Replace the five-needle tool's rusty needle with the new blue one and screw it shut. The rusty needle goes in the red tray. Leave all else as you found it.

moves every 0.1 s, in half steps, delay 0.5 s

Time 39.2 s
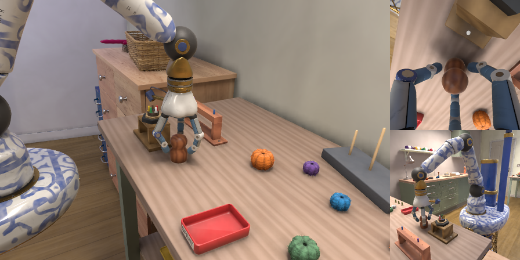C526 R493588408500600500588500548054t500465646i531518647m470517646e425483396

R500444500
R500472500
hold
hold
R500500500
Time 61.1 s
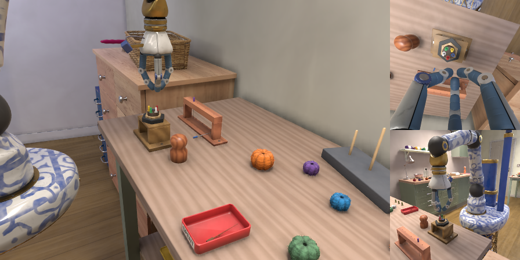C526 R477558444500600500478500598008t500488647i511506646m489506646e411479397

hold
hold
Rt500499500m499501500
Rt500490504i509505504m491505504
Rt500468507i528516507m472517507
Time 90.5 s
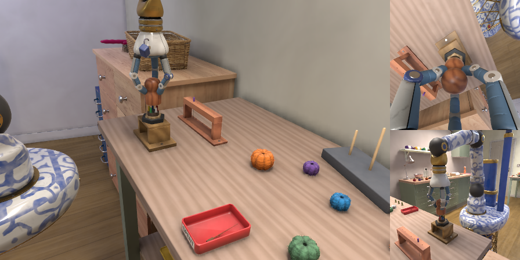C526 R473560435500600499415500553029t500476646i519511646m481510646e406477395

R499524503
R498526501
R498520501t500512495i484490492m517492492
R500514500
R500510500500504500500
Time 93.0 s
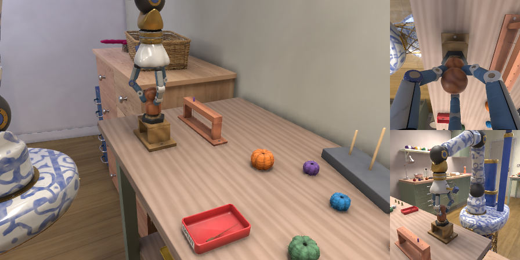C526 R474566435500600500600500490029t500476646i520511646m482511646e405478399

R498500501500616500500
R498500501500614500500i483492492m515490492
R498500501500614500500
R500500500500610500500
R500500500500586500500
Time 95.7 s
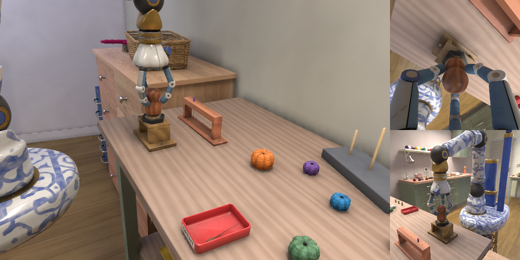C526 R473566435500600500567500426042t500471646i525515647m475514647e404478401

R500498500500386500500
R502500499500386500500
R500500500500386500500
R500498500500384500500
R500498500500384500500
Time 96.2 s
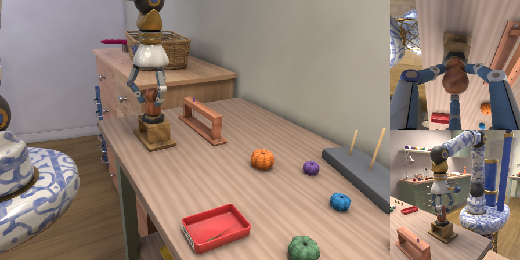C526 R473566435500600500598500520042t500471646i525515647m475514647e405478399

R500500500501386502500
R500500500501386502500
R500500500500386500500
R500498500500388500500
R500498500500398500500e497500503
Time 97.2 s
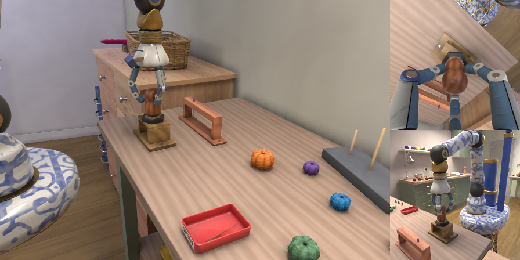C526 R473566435500600500435500576042t500471646i525515647m475514647e407478397

Rt500502501i497498500m503498500
Rt500504501i495497500m505497500
Rt500505500m505497500
Rt500506500i495497500m505497500
R500498500500502500500t500506500i495497500m506497500
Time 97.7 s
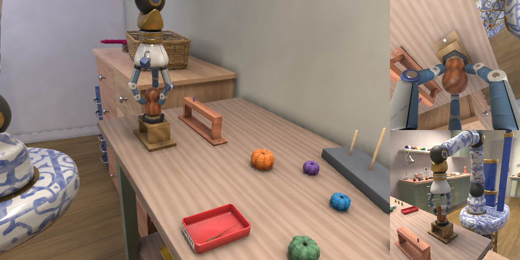C526 R473566435500600500415500553042t500471646i525515647m475514647e407478397

Rt500503499i497498499m504498499
R500500500500504500500t500507496i491494495m510494495
R500500500500516500500t500512494i484491491m516491491
R500500500500532500500t500510496i487493494m513493494
R500500500500564500500m512493494
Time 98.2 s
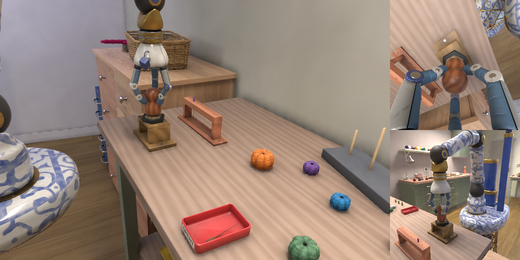C526 R473566435500600500416500553032t500476647i521512647m479512648e407478397

R499500498500596500500
R499500498500612500500t500510496i487493494
R500500500498616501500t500511495i485492493m514492493
R500500500498616501500t500512495i484491492m516491492
R500500500500614500500t500513494i483491491m517491491
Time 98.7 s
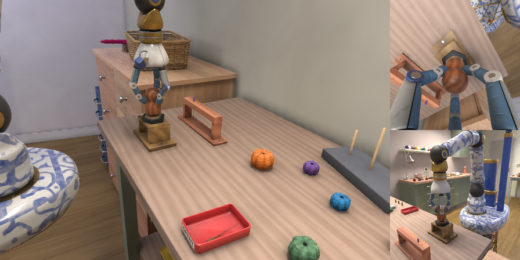C526 R473566435500600500426500568030t500477646i520511647m481511647e407478397

R499498498500614500500
R500498500500616500500
R498500501500616500500
R498500501500614500500
R500500500500614500500
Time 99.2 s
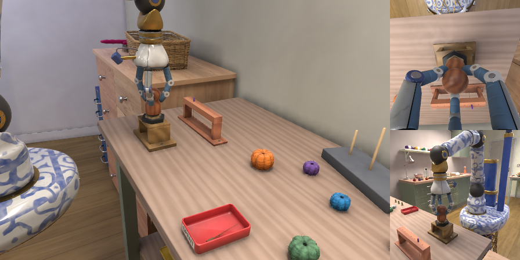C526 R473566435500600500518500598029t500477646i520511647m481511647e406478398

R500500500500616500500e494502513
R500500500500616500500
R500500500500614500500
R500500500500614500500
R500498500500616500500
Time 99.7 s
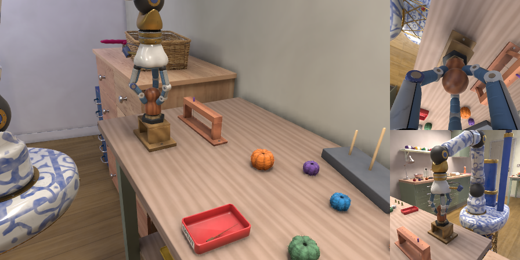C526 R473566435500600500594500533029t500478646i520512646m481511647e406478399

R500498500500616500500
R500498500500616500500
R500500500500614500500
R500500500500614500500
R500500500499614498500
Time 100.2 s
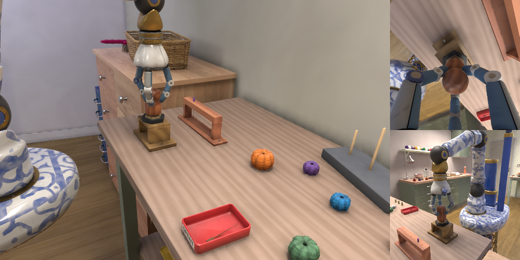C526 R473567435500600500576500435029t500478646i520512646m481511647e405478401

R500500500499610498500
R500498500500588500500e490504514
R500498500500560500500
R500500500500532500500
Rt500510496i485493493m514491493
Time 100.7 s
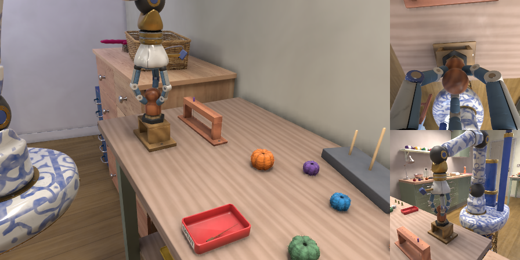C526 R473567435499600500482500402029t500478646i520512646m481511646e404478403

Rt500508497i488494494m511492494
Ri487494494
Rt500506498i490495496m509495496
Rt500502499i497498499m503498499
R500498500500498500500t500500499i501500500m500501500
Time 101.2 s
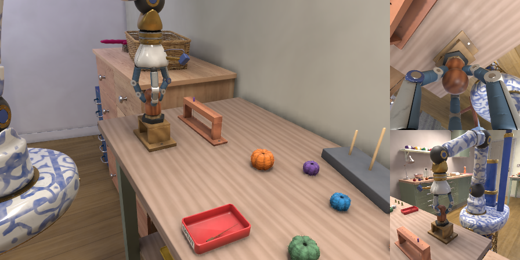C526 R473567435500600500430500429029t500478646i520512646m481511646e402479406

R500498500500496500500t500499500i501501500m500501500
R500500500500486500500t500499500i502501500m499501500
R500500500500450500500t500498500i502501500m498501500
R500500500500410500500t500495500i504502500m495503500
R500498500500390500500t500496500
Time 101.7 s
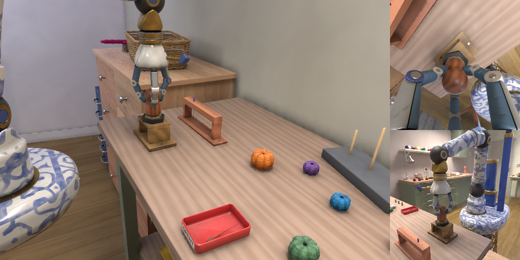C526 R473567435500600500430500428031t500476646i520512647m480511647e402479406

R500498500500386500500m497502500
R500500500502386499500i501500500
R501500497500386500500
R499500498500386500500
R500500500500384500500
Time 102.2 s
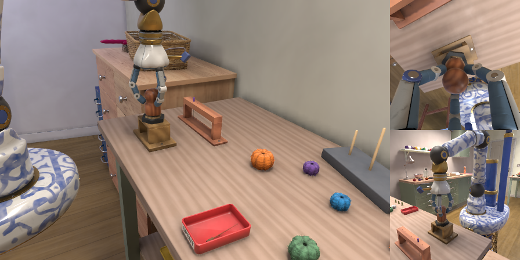C526 R473567435500600500470500405039t500472646i524514647m476513647e403479405

R500500500501384502500
R500500500501386502500
R500500500500386500500
R500500500500386500500
R500500500500386500500
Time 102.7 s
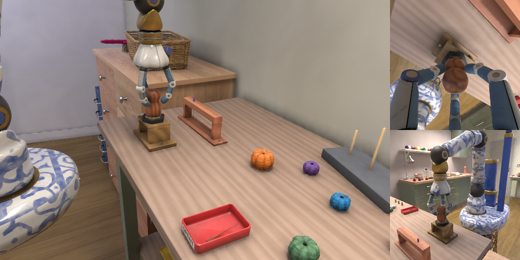C526 R473567435500600500567500426043t500471646i526515647m474515647e404478401

R500500500500386500500
R500498500500386500500
R500498500501386502500
R500500500501386502500e499500503
R500500500500386500500
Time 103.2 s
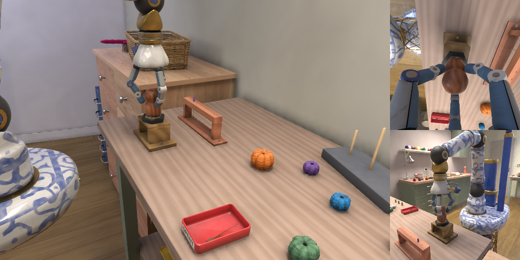C526 R473567435500600500598500520043t500471646i526515647m474515647e406478399

R500500500500386500500
R502500499500384500500
R500500500500386500500
R498500501500388500500
R499500498500400500500
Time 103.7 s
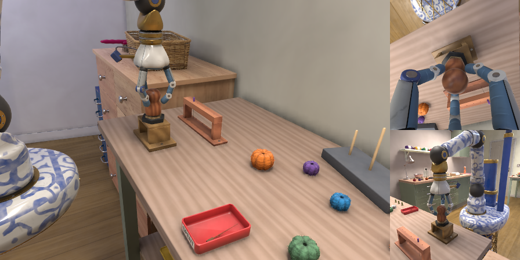C526 R473567435500600500532500595043t500471646i526515647m474515647e406478398

R502500499502416499500
R500498500502450499500
R500498500500482500500
hold
hold
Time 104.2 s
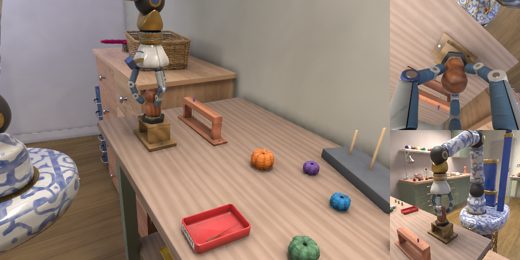C526 R473567435500600500435500576043t500471646i526515647m474515647e407478397

Rt500504501i495497500m505497500
Rt500504501
Rt500505500i495497500m505497500
R500500500500502500500t500506500i495497500m506497500
Rt500507500i498499500m506497500
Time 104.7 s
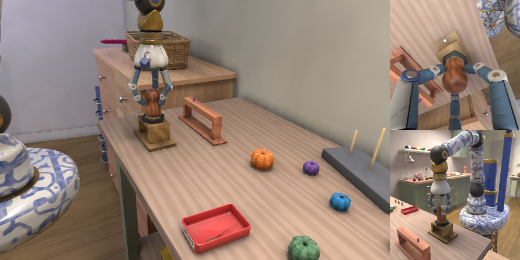C526 R473567435500600500415500553043t500471646i526515647m474515647e407478397

R500500500500504500500t500504499i495497498m505497498
R500500500500516500500t500508496i489493494m511494494
R498502501500532500500t500513493i482490490m516490490
R498500501500566500500m517490490
R499500498500596500500t500513494
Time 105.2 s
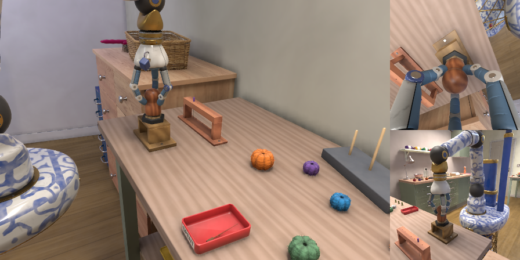C526 R473567435500600500416500554032t500476648i521512647m479512648e407478397

R499500498500612500500m516490492
R500500500500614500500i483492492
R500500500500614500500
R500498500500614500500
R500498500500616500500e496502512
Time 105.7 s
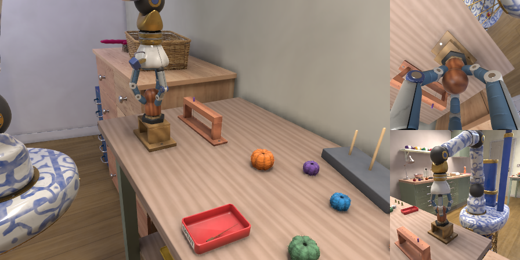C526 R473567435500600500440500580029t500477647i520511646m481511646e407478397

R500500500501616502500
R500500500500616500500
R499500498500614500500
R500500500500614500500
R500500500500616500500
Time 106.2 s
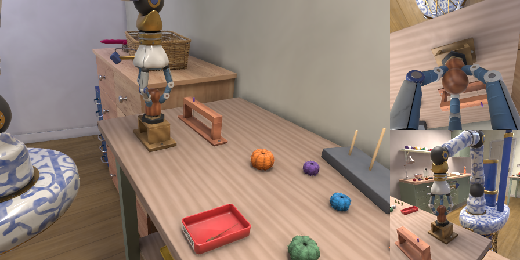C526 R473567435501600500538500592029t500477646i520511646m481511646e406478397

R500500500500616500500
R500498500500616500500
R500498500500614500500
R500500500500614500500
R500500500500614500500
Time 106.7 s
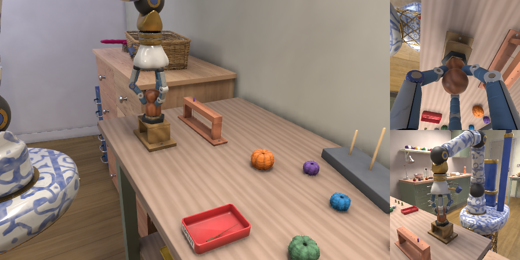C526 R473567435500600500599500513029t500477646i520511646m481511646e405478399

R500500500500616500500e492502514
R500498500500616500500
R500498500500614500500
R500500500500614500500
R500500500500610500500
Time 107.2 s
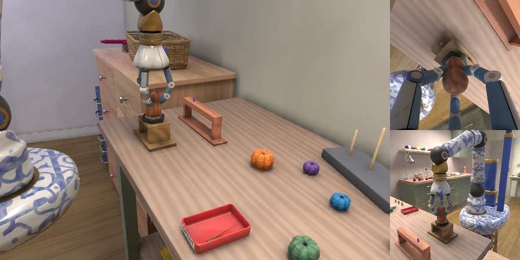C526 R473567435500600500561500421029t500477646i520511646m481511646e405478401

R500500500499588498500
R500500500499560498500
R499500498500532500500
hold
R500498500
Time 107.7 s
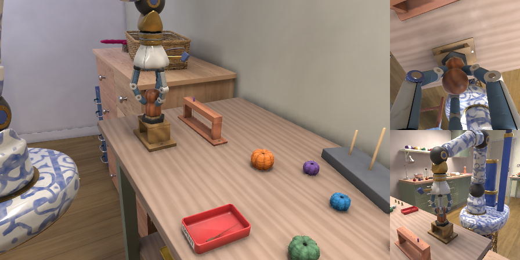C526 R473567435500600500462500407029t500477646i520511646m481511646e403479404

hold
Rt500509496i487494494m513492494
Rt500503499i495498498m504497498
Rt500499500i501500500m499500500
R500500500500496500500t500499500i501501500m499501500
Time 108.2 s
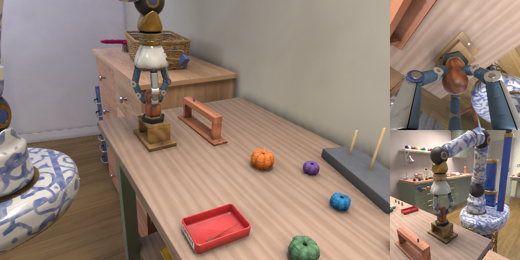C526 R473567435500600500430500428029t500477646i520511646m480511646e402479405

R500500500500486500500t500498500i501501500m499501500
R500500500500450500500t500498500i502501500m498501500
R500500500500412500500t500496500i504502500m496502500
R499500498500394500500
R500498500500390500500
R500498500500390500500t500499500
R500500500500390500500
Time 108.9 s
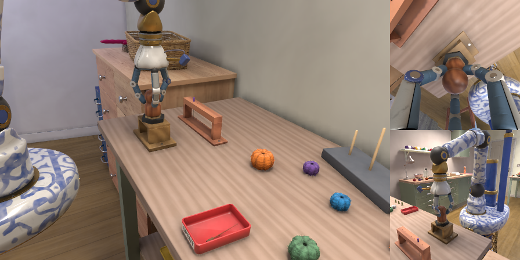C526 R473567435500600500437500423034t500475647i522513647m478512647e402479405

R500500500501390502500
R500500500501390502500
R500500500500390500500
R499500498500388500500
R499500498500388500500
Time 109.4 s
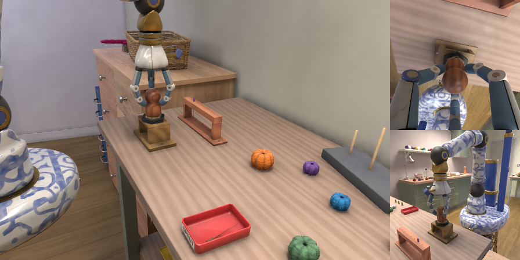C526 R473567435500600500528500404042t500471647i526514647m475514647e404478402

R500500500500390500500e500500500
R500500500500390500500
R500500500500390500500
R502500499501390502500
R500500500501390502500
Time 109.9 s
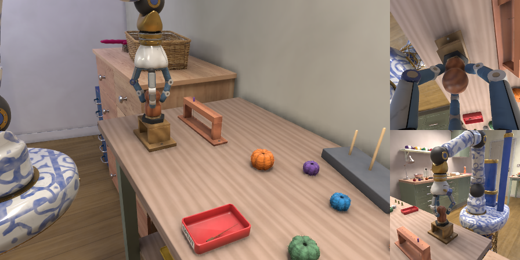C526 R473567435500600500596500473042t500471647i526514647m475514647e405478400

R500500500500390500500
R500498500500390500500
R500498500500388500500
R500500500500388500500
R500500500500390500500
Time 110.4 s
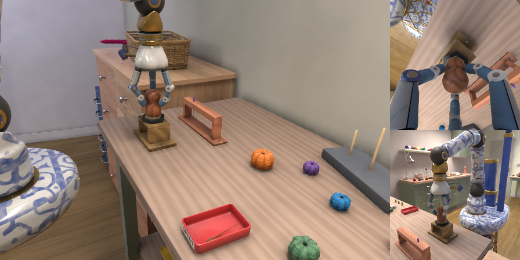C526 R473567435500600500575500566042t500471647i526514647m475514647e406478399

R500500500500392500500
R500500500500402500500
R500500500500418500500
R500500500500450500500
hold
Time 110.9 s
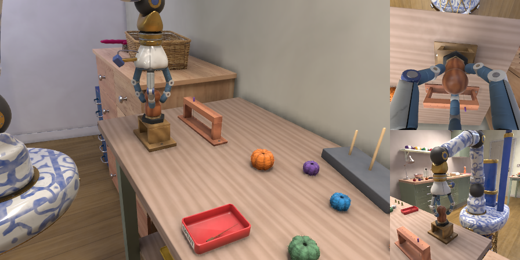C526 R473567435500600500484500599042t500471647i526514647m475514647e407478398

hold
hold
Rt500505500i495498500m505497500
hold
Rt500505500i495498500m505497500
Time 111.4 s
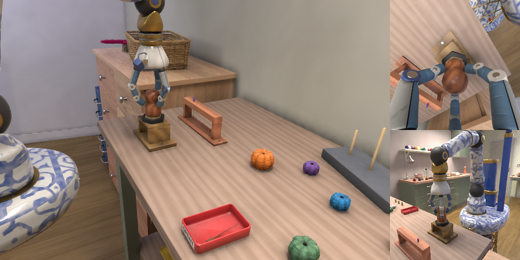C526 R473567435500600500425500566042t500471647i526514647m475514647e407478397

Rt500505500i495497500m506497500
R500498500500502500500t500501500i496497500m501500500
R500498500500506500500t500506498i493496497m508495496
R500500500500516500500t500517492i479488488m522487487
R500500500500532500500t500523488i474485483m528484482
R500500500500564500500t500522489m526485484
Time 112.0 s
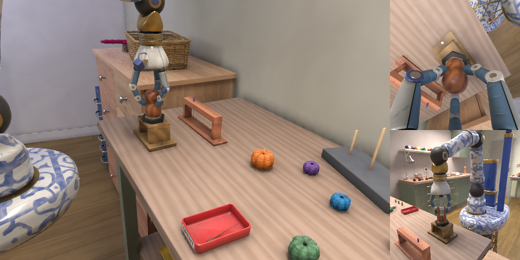C526 R473567435500600500425500566033t500476647i521513647m478512647e407478397

R500500500500592500500
R500500500500606500500t500522489i474484483m527483482e495500508
R500500500500610500500t500524487i471483480m530481479
R500500500500612500500t500527485i468481476m533480476
R499500498500612500500t500528484i467480475m534479474
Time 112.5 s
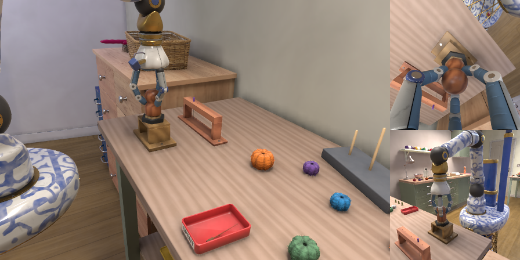C526 R473567435500600500438500578029t500478646i519511646m481512646e407478397

R499500498500610500500
R499500498500610500500i466480474
R500500500498612501500
R500500500498612501500
R499500498500612500500
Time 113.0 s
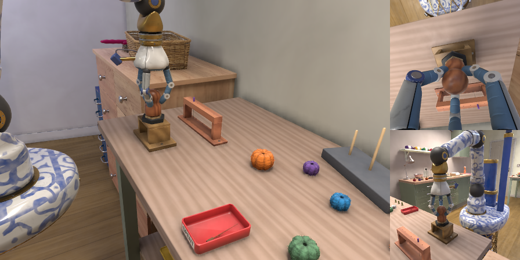C526 R473567435500600500530500595028t500478646i519512646m481512646e406478398

R499498498500610500500
R499498498500610500500e494502511
R500500500500612500500
R498500501500612500500
R500500500500612500500
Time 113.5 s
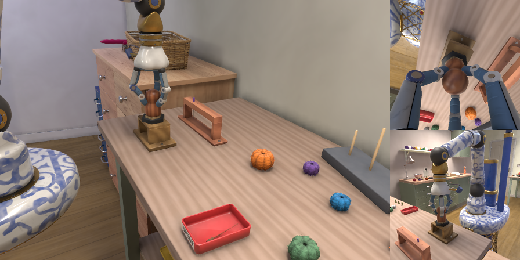C526 R473568435500600500597500525028t500478646i519512646m480512646e406478399

R500500500500610500500
R498498501500610500500
R498498501500610500500
R500500500500610500500
R500500500500612500500
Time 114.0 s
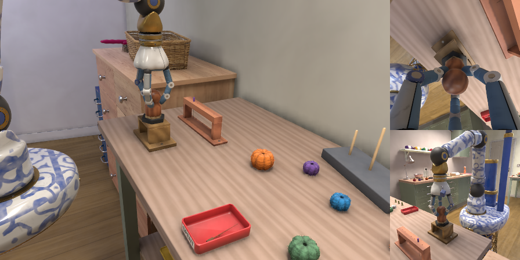C526 R473568435500600500572500431028t500478646i519512646m481512646e405478401

R500500500500608500500t500525487i468482477m531479477
R500500500500586500500t500522489i470485480m527480481e491502516
R500500500502560499500t500524488i468485479m527478480
R500500500500532500500t500526486i463487475m528475477
R500500500500512500500t500527485i460488473m528472475
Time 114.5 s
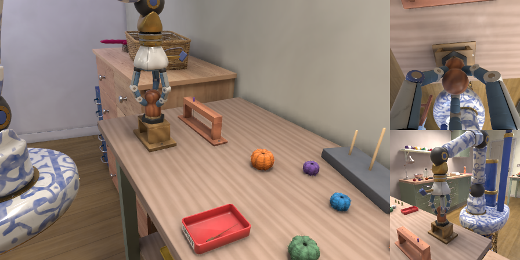C526 R473568435500600500481500402028t500478646i520511646m481512646e404479403

Ri460490473m528470474
Ri459491473m527469475
Rt500521489i467489480m525477481
Rt500507497i488497496m508491496
Rt500499500i501500500m500501500
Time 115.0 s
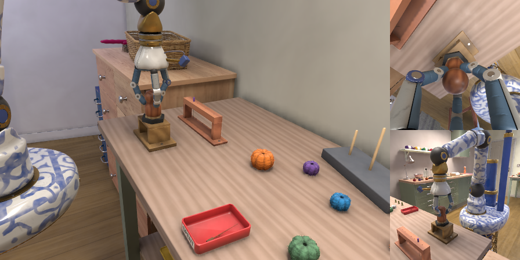C526 R473568435500600500431499428029t500479646i523506646m484516646e402479406

Rt500499500i501501500m499501500
Rt500498500i502501500m498501500
Rt500498500i502501500m498500500
Rt500494500i504504500m494502500
Rt500489500i508509500m488502500
Rt500487500i509511500m486503500
Ri506509500m489501500
hold
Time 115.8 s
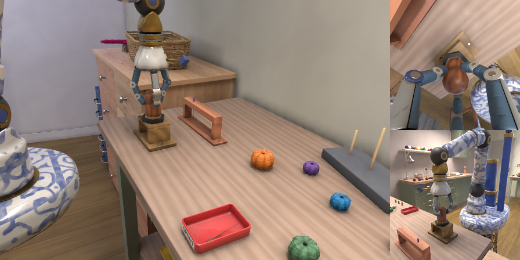C526 R473568435500600500430500428033t500476646i525506646m483518647e402479406

hold
R500494500
R500468500i500501500m499500500
R500440500
R500412500
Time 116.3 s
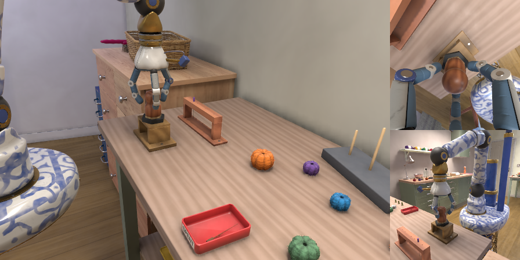C526 R473568435500600500430500428058t500462646i533517647m469520647e402479406

R500398500
R500404500
R500422500
R500456500
R500484500
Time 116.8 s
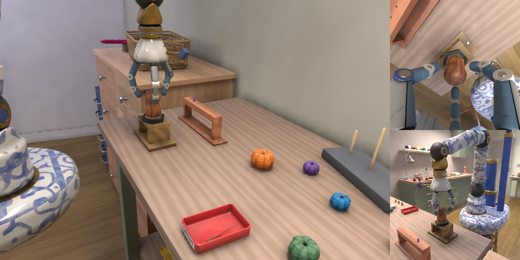C526 R473562435500600500430500428062t500461646i534519647m466520647e401478404

hold
hold
hold
hold
hold
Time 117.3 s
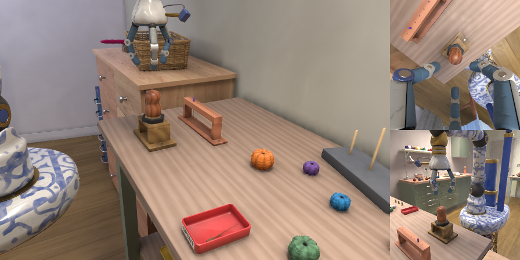C526 R473540435500600500430500428062t500461646i534519647m466520647e401477398

hold
hold
hold
hold
hold
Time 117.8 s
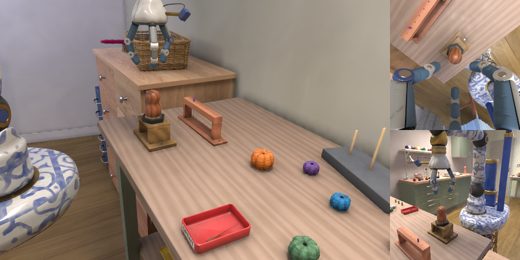C526 R473540435500600500430500428062t500461646i534519647m466520647e401477399

hold
hold
hold
hold
hold
